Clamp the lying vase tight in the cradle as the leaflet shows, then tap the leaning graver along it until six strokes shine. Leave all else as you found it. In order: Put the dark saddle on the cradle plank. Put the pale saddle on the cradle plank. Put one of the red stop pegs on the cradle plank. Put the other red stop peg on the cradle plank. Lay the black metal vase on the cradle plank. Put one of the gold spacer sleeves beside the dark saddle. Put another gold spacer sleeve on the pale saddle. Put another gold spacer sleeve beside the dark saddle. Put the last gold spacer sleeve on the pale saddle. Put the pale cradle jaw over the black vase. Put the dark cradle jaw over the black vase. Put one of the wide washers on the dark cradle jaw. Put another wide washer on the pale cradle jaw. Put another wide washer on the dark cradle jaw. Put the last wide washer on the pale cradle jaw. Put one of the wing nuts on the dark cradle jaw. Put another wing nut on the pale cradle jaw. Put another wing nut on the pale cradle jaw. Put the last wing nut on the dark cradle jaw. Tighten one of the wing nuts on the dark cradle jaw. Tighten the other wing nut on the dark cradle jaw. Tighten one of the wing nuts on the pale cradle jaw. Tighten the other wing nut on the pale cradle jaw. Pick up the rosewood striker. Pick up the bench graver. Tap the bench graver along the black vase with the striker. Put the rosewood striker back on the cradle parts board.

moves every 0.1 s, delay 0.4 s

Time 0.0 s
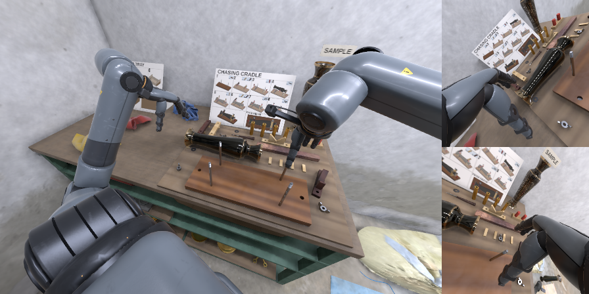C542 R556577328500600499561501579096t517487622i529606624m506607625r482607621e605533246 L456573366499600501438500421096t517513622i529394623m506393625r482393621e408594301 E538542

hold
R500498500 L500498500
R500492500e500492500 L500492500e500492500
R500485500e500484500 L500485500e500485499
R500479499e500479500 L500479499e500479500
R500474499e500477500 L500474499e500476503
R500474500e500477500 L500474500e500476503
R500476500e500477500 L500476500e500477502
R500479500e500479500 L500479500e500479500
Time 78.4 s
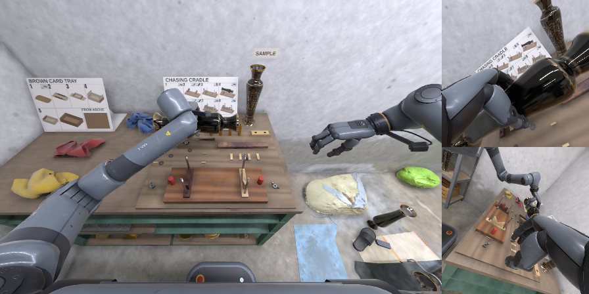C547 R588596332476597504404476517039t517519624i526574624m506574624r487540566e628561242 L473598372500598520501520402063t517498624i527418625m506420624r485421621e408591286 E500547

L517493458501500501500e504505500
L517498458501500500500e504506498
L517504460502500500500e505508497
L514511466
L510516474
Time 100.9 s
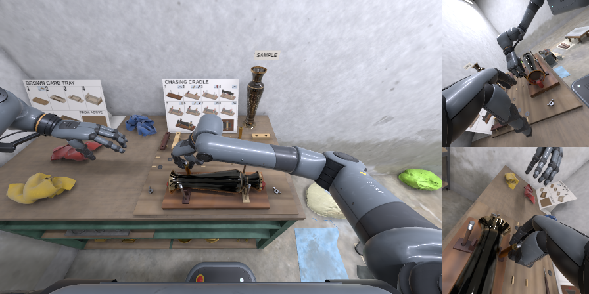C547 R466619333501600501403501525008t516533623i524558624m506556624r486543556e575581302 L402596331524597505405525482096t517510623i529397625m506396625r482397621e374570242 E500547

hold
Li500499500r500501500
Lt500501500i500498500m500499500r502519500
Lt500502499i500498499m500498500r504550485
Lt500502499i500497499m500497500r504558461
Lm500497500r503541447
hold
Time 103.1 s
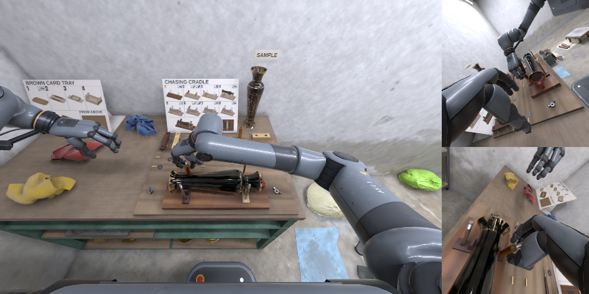C547 R466617333501600501403501525026t516524623i525568624m506566624r487542559e575581302 L403593331524597505405525482070t517507624i526421625m506421625r487460567e374569242 E500547

R542483499500499502500r500499502 L540514534499490503500t500497499i500503501m500503501r500500501
R551493498500499503500 L540514534499490503500t500491499m500502500
R555498499500499503500 L540514534499490503500t500489500
R556499499500499503500 L541514535499490503500t500488500m500501500
R555500499500498503500 L540514534499490503500t500494500i500504499m500503499
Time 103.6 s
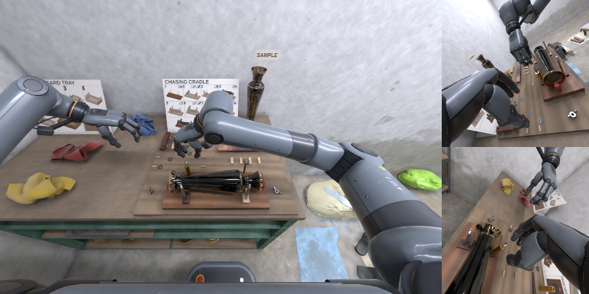C547 R474600333500600501403499525030t516524623i526571624m506570625r487540566e580574303 L419595346519598504407520468054t517497624i526427625m506427625r487460567e376569252 E500547

R555500499500498503500 L540514535499490503500t501484498i499509498m500508498r500500497
R555499499500499503500 L540514535500490503500t500497500i500500499m500499500r500501500
R555499499500499502500 L540514535500490503500t500494499i500500499m500500501r500500501
R555499499500499502500 L540515534499490503500t499502501i500495501m500495502
R555500499500499503500 L540515534499490502500
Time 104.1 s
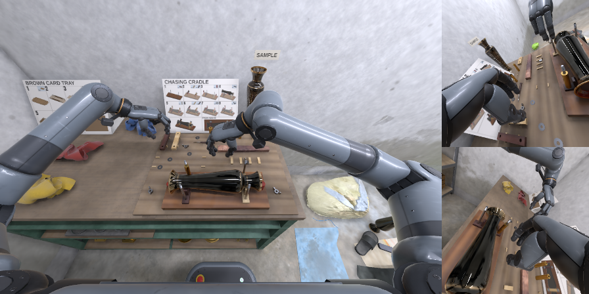C547 R503599333493600502403493523030t516524623i526571624m506570625r487540567e604573288 L439602364513599503413513452037t517483624i526430625m506430624r487460567e383573269 E500547

R555500499500499503500e521480461 L539515534499490503500m500498500
R556499499500498503500 L540515535499490503500
R555499499500498503500 L540515534499490503500
R556499500499499503500 L539515533499491503500
R556499500499499502500 L533512528500492503500
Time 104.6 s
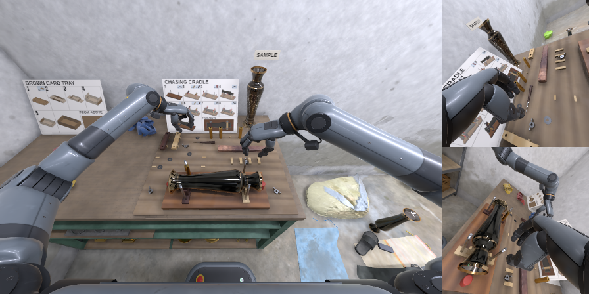C547 R532598333488599504403487521030t516524623i526571624m506570625r487540567e621567267 L460610382507600502422507437033t517478624i526429625m506429625r487460567e398577286 E500547

R556499499500499502500 L526510522500494502500
R554499498500499503500e503496481 L517507515500495501500
R553499499500499503500e502497486 L511505510
R544500499500499502500 L507503506500498501500
R535500500500499501500 L505503505
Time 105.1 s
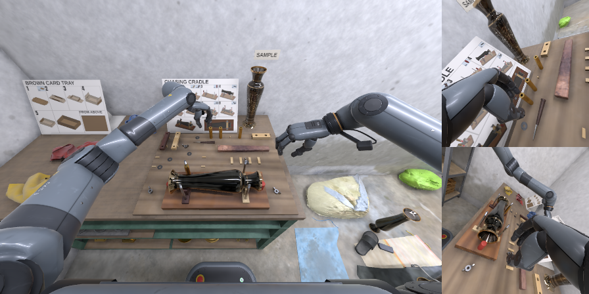C547 R560597332482598504403482518030t516524623i526571624m506570625r487540567e627559249 L478617399501600500433501426033t517478624i526429625m506428625r487460567e419576301 E500547

R525500500 L503502503
R517500500499500501500
R510500499
R507500499
R504501500
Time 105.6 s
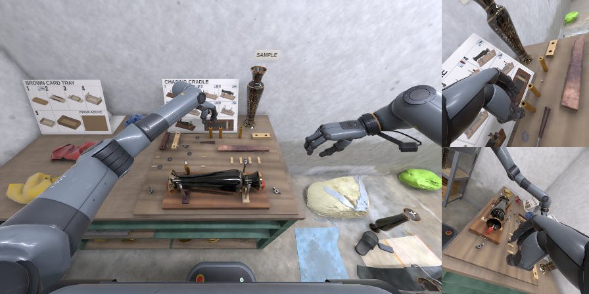C547 R583596332478597504404477517030t516524623i526571624m506570625r487540567e628558242 L483619403500600499436499423033t517478624i526429625m506428625r487460567e429574305 E500547

hold
R500500500
hold
hold
hold
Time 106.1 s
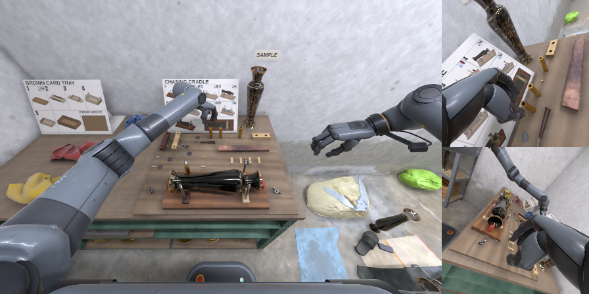C547 R588596332477597504404476517030t516524623i526571624m506570625r487540567e628559242 L483619404500600500436500423033t517478624i526429625m506428625r487460567e429574305 E500547

L501506502500499500500
L501514504
L501521504
L501524504501500499500
L500522502
L500517501
L500510501
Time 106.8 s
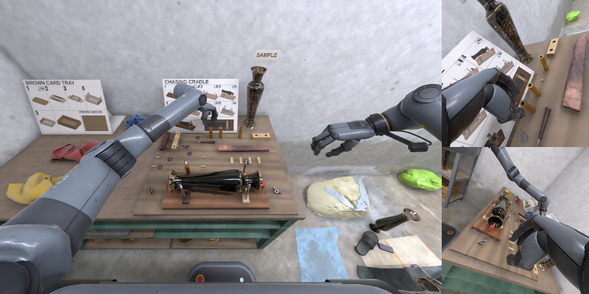C547 R588596332477597504404477517030t516524623i526571624m506570625r487540567e628559242 L483622404500600500436499423033t517478624i526429625m506428625r487460567e431575306 E500547

L501506500
hold
hold
hold
hold
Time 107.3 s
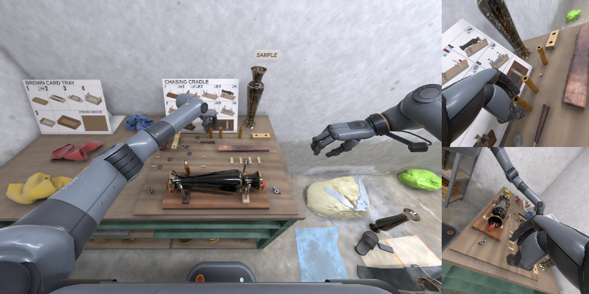C547 R588596332477597504404477517030t516524623i526571624m506570625r487540567e628559242 L483631406501600500436501423033t517478624i526429625m506428625r487460567e435578305 E500547

L500500500t500495500i500503500m500503500
Lt500493500i500505500m500505500
Li500505500m500505500
Lt500494500i500505500m500505500
Lt500495500i500505500m500505500
Lt500495500i500505500m500505500
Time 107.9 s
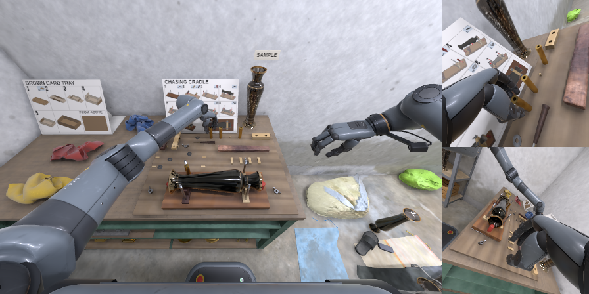C547 R588596332477597504404477517030t516524623i526571624m506570625r487540567e628559242 L483632406500600500436501423030t517476624i526430625m506429625r487460567e435578305 E500547

Lt500494500i499505500m500505500
Lt500499500i499506500m500505500
Li500501500m500505500
Li500500499m500505500
Lm500506500
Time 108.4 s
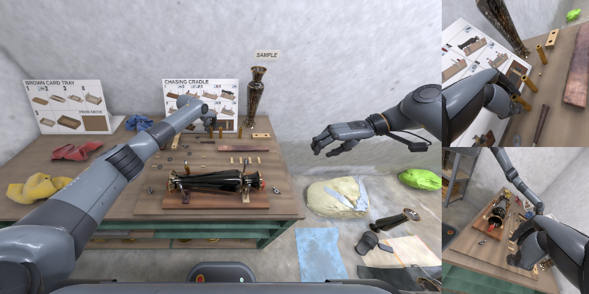C547 R588596332477597504404477517030t516524623i526571624m506570625r487540567e628559242 L484632406500600500436501423014t517468624i525437625m506437625r487460567e435578305 E500547

Lm500506499
Lt501494498i500503499m500501499
Lt501487496i499507498m500503497r500500497
Lt501487496m500502498
Li499508498r500500497
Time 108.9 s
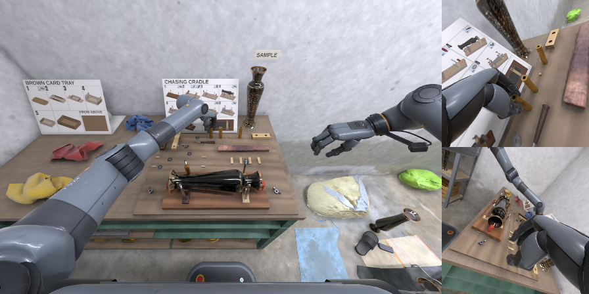C547 R588596332477597504404477517030t516524623i526571624m506570625r487540567e628559242 L484632406500600500436501423011t516469624i525438625m506445625r487460567e435578305 E500547

Lt502488497i499509498m500503499r500500497
Lt502488496i499510497r500500497
Lt502487496r500500497
Lt502486496i499511497m500503499r500500497
L500498500
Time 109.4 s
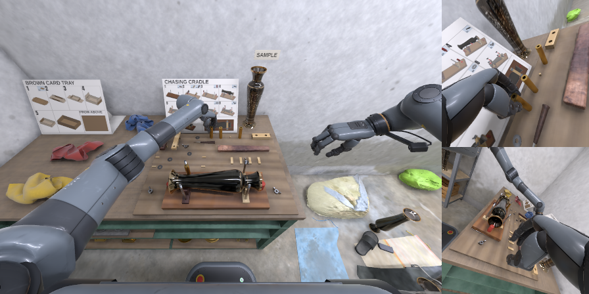C547 R588596332477597504404477517030t516524623i526571624m506570625r487540567e628559242 L484632406500600500436501423006t516465623i525438625m506448623r487460564e435578305 E500547

L500490500t503486495i499512496r500499497
L500480499t503485495i499513495m500504498
L501471496t503484495i499514496r500499498
L503466491500501500500t503483494i499514495r500499499
L507468478500505500500t503481493i499516495r500499499e477495496
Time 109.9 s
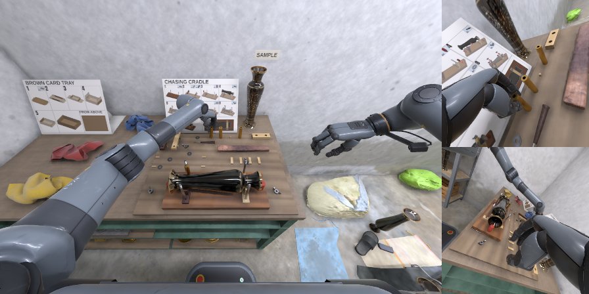C547 R588596332477597504404477517030t516524623i526571624m506570625r487540567e628559242 L484632405500600500436501423004t516464623i525437625m506449623r487460560e435578305 E500547

L512473464500510500500r500499499
L516479455500513500500
L518481452500513500500
L519482450500513500500
L519482451499513500500
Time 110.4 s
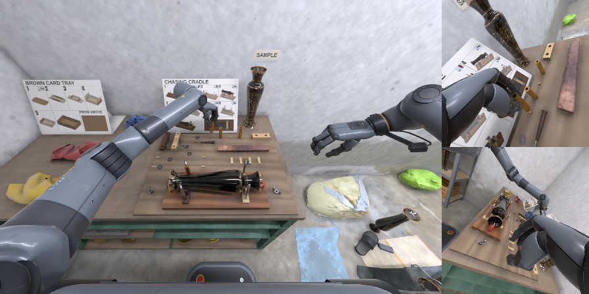C547 R588597332477597504404476517030t516524623i526571624m506570625r487540567e628559242 L486617399500600501433501426002t516463623i525437625m506452622r487458557e427576304 E500547

L519482451499514500500
L519482450499514499500
L519482450500513499500e490500495
L519483450500513500500t505482494i499517494m500501500e492497497
L520483450499514500500
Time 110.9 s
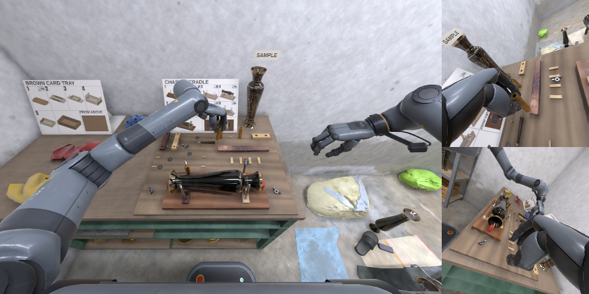C547 R588597332477597504404476517030t516524623i526571624m506570625r487540567e628559242 L497607374501600501417501444002t515463623i525437626m506452622r486457556e415578299 E500547

L519482451499514500500
L519482451499513499500
L519482451499513499500
L520482450500513499500
L519483451500513500500
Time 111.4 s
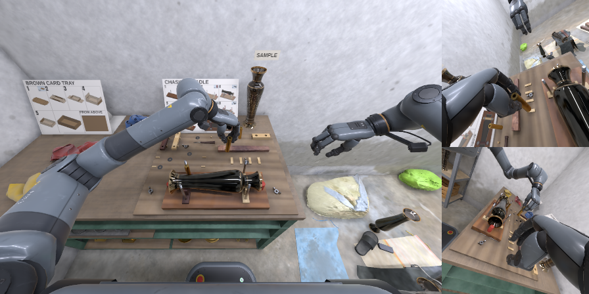C547 R588597332477597504404477517030t516524623i526571624m506570625r487540567e628559242 L507598347502600501406502466002t516463623i525437626m506451622r486457556e411578296 E500547

L519486453500514500500
L517491458500513500500
L512503470499508500500i499518493m500500501
L506513485499503500500
L502514495
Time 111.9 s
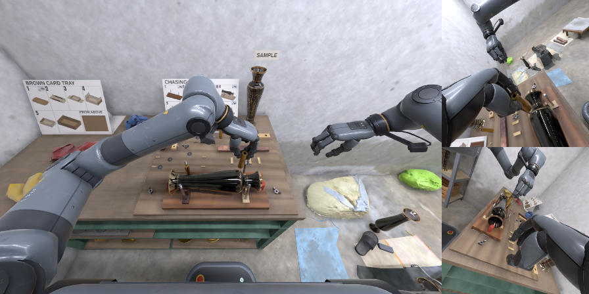C547 R588597332477597504404477517030t516524623i526571624m506570625r487540567e628559242 L518588321503600501401503489002t516463623i525437626m506452622r486457556e413577298 E500547

L500510499
L500504500500500499500
hold
hold
hold
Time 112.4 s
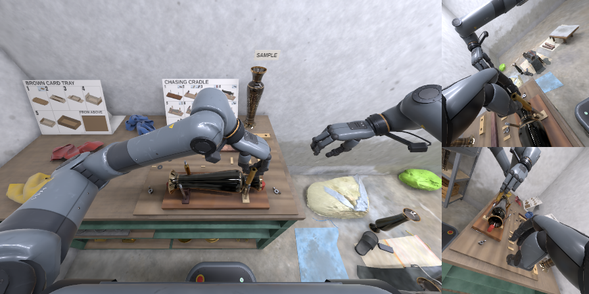C547 R588597332477597504404477517030t516524623i526571624m506570625r487540567e628559242 L522592310503600500400503499002t516463624i525438625m506452623r486457556e416579298 E500547

hold
L499500501499500499500
L499502501499500496500
L500503501499500495500
L500503501499500496500
L500504500499500497500
L500505500
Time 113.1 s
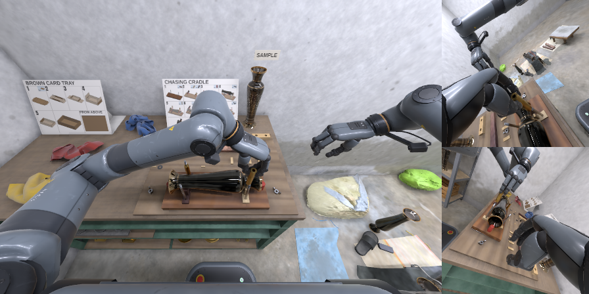C547 R588597332477597504404477517030t516524623i526571624m506570625r487540567e628559242 L522592311504600500400504499002t516463624i525438625m506452623r486457556e415580298 E500547

L500505500
L500504500
L500504500
L500505500
L500504500
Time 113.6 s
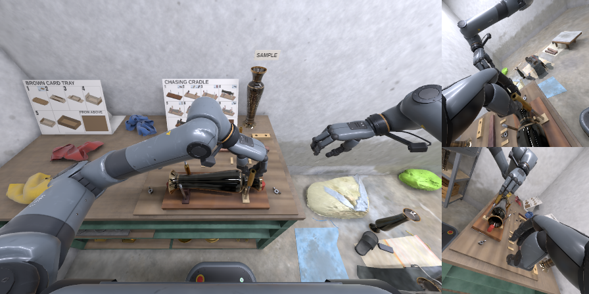C547 R588597332477597504404477517030t516524623i526571624m506570625r487540567e628559242 L523595311511599498401511499002t516463624i525438625m506452623r486457556e413584295 E500547

hold
hold
hold
L500507499
L500515500
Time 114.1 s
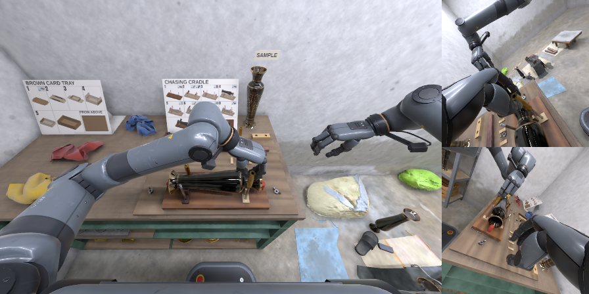C547 R588597332477597504404477517030t516524623i526571624m506570625r487540567e628559242 L523597311511599498401511499002t516463624i525438625m506452623r486457556e413585294 E500547

L500524500
L500528500
L500531500
L500530500
L500526500
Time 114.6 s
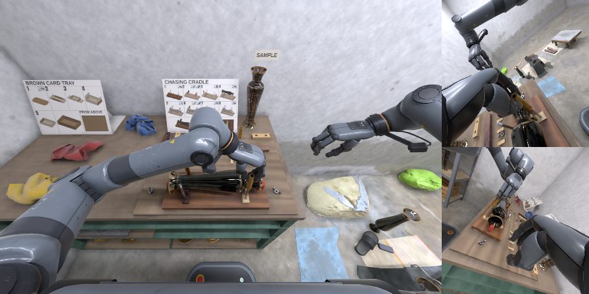C547 R588597332477597504404477517030t516524623i526571624m506570625r487540567e628559242 L523602311511599498401511499002t516463624i525438625m506452623r486457556e412586293 E500547

L500521501t505482493m500499500
L500515500
L500510500
L500507500
L500505500
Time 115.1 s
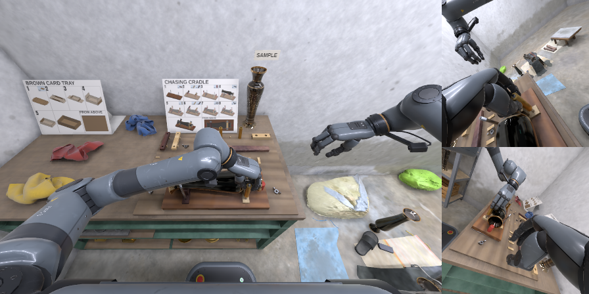C547 R588597332477597504404477517030t516524623i526571624m506570625r487540567e628559242 L523617311510599498401510499002t516463624i525438625m506452623r486457556e411592288 E500547

L500502500
hold
hold
Rt501498500i500501500m500502499 Lt502491497i499509497
R500499500 Lt499500500i500501500
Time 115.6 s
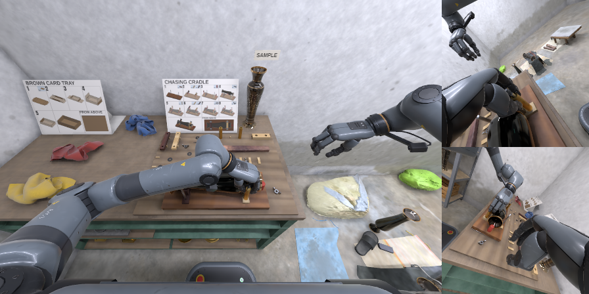C547 R588597332477597504404477517030t516524623i526571624m506570625r487540567e628559242 L523622311510599498401510499003t517463623i525437625m506451623r486457556e411594286 E500547

R500498500m500502500 L500498500t500501500i500499500m500499500
Lt500501500i500499500m500498500
R500498500 L500498500t501502500i500498500m500497500
R500497500 L499497499t501502499i500498499m500496500
R498492501 L499491499t500508500i501493499m500486501r500501504
R495487505 L500484500t500510500i501492499m500483501r500501505
R485490517500504499500 L500472500i500495500m500485502r500501505
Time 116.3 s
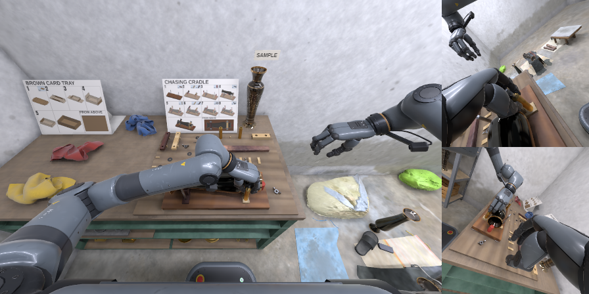C547 R588596332477597504404477517034t517522623i526571624m506572625r487540567e628559242 L523622311510599499401510499007t516466624i525435626m506450623r486457556e411594286 E500547

R475498530499509497500 L497463500i500501500m500492501r500501505
R469507537498512496500 L485463502500499500500i500502500r500501505
R465512540498512496500 L471470505500499499500r500501504
R464514540499512497500 L458483507500499499500
R464514541499512497500 L450492508500498498500r500500501
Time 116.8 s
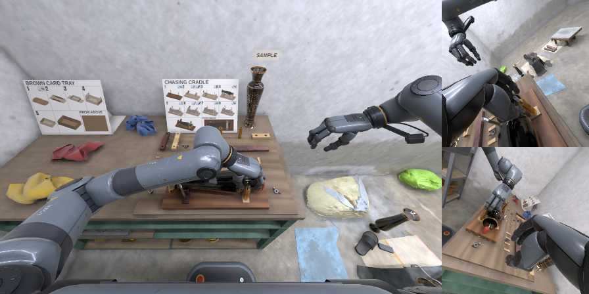C547 R584592337478598504405478521034t517522623i526571624m506572625r487540567e628558246 L523612311511599499401511499029t517475624i526427625m506432624r487459561e411591289 E500547

R465515541499513496500 L447497508500498498500
R465515540500512496500 L447498508500498499500
R466515540500512497500 L447498509500498499500
R465516541499512497500 L446498509500498499500
R465516541499512496500 L446498509500498499500
